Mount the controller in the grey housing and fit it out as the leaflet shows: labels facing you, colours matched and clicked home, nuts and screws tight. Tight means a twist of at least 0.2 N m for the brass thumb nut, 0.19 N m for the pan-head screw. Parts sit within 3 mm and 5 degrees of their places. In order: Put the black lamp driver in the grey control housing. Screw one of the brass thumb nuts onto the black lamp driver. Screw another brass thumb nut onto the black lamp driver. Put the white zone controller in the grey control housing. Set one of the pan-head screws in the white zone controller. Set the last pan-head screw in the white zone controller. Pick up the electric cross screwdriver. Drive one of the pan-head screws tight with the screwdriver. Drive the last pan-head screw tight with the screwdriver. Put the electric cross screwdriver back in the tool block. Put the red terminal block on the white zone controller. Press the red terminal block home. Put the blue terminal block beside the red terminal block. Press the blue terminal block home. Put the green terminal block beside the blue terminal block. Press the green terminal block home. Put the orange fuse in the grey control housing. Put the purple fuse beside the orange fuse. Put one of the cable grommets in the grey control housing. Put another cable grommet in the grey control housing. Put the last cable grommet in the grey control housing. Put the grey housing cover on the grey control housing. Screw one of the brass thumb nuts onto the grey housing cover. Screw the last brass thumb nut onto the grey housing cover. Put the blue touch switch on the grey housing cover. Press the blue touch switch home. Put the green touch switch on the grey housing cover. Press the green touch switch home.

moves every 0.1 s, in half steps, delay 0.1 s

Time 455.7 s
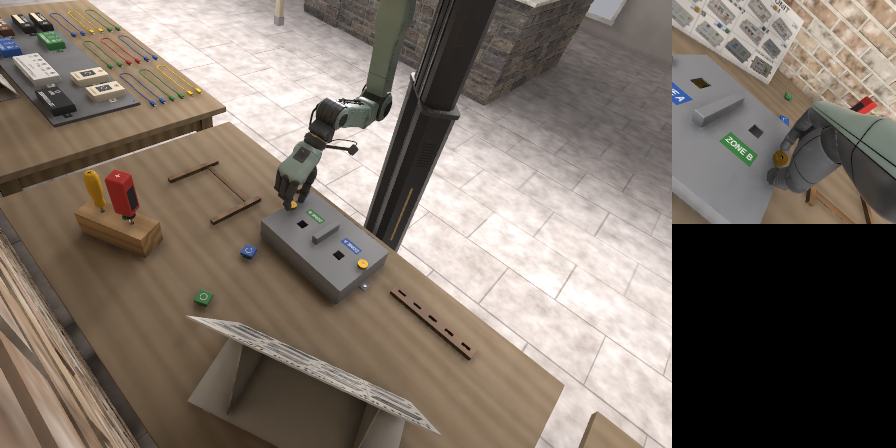C545 R497689448493599491444488418020t522528649i520582650m508552589r487548580e556660553

R500500502496474501500
R500500502498474500500t498500500
R498500500498474500500t499499500
R498500498500474500500
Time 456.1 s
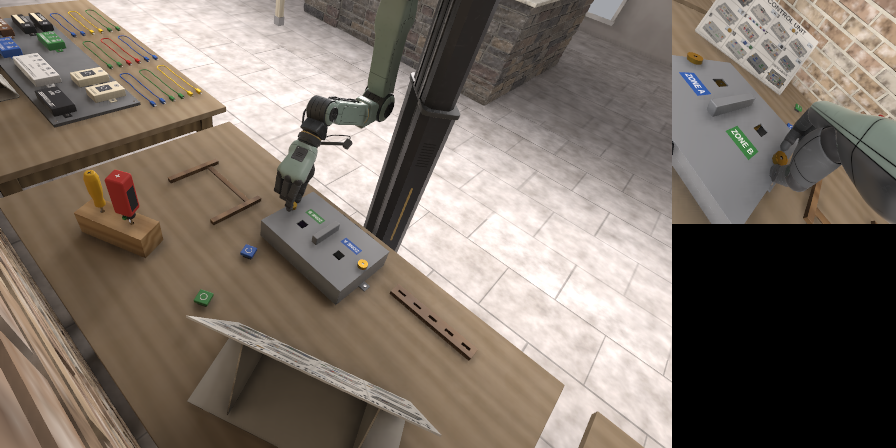C545 R497689448494599487463485408015t520532648i520582650m508552589r487548580e557660552

R498500498504472499500
R500502498505472497500
R500502498505474497500
R498502498508474498500
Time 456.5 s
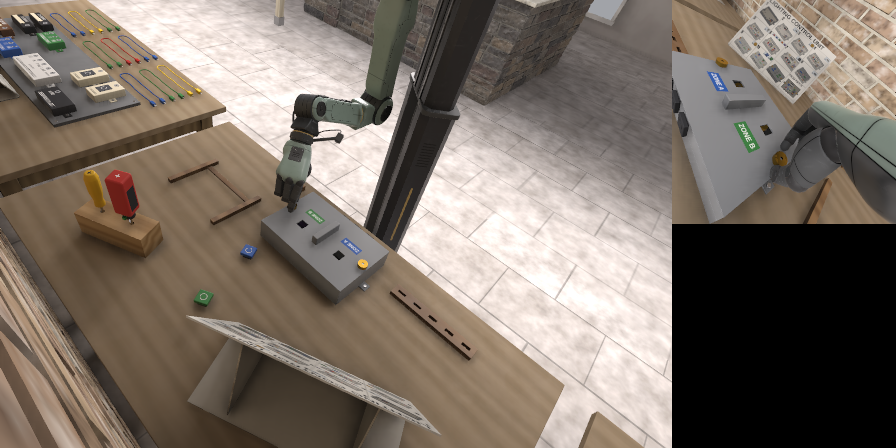C545 R497689448497599487483487402016t520531648i520582650m508552589r487548580e555661547

R498504500508474500500
R500504500508476500500
R500502498506484499500
Rt499498501
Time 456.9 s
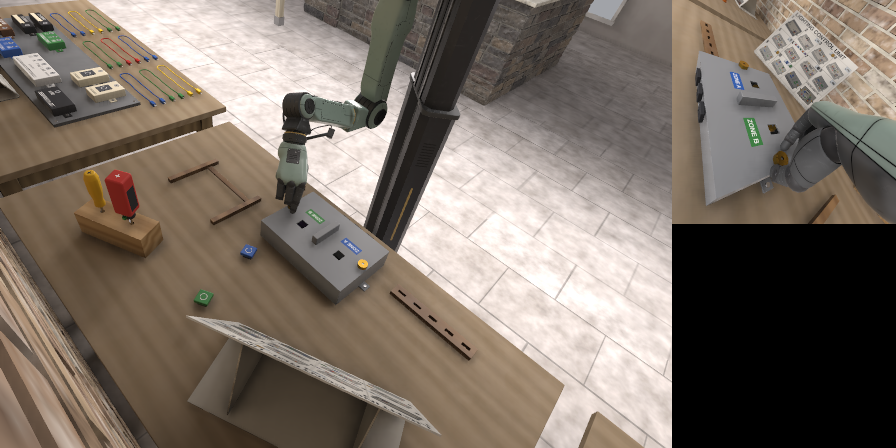C545 R497690448499600493502493400015t520532648i520582650m508552589r487548580e549661541

R500502500
hold
hold
hold
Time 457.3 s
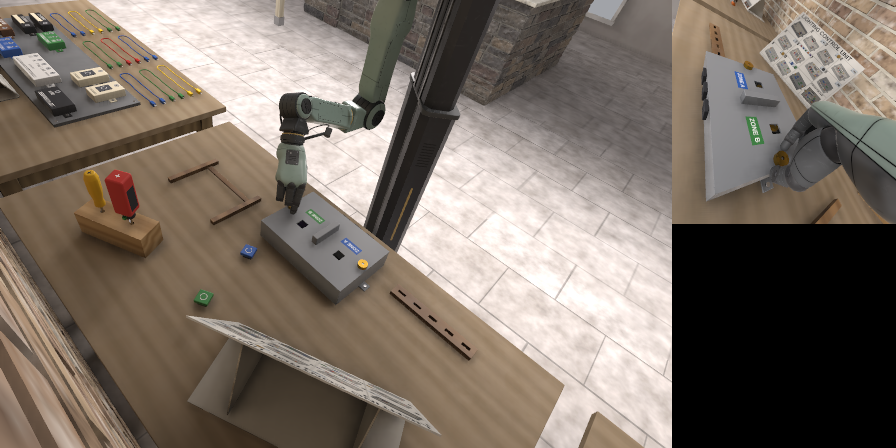C545 R497690448500600494505494400017t519530649i520582650m508552589r487548580e548661540

hold
R496500499498502500500
R494498499498504500500
hold
hold
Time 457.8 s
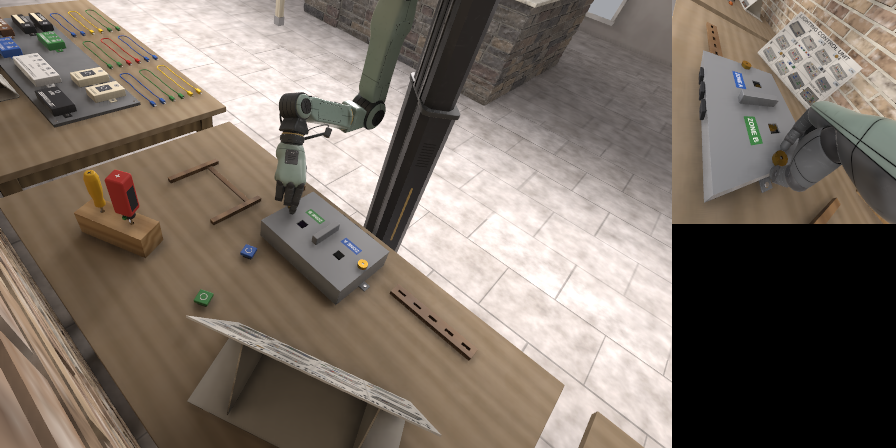C545 R496690448500600493503493400017t519530649i520582650m508552589r487548580e548661540

hold
Rt500505500i500496500
Rt500507499i501495500
Ri501495500
Rt500506500i501495500
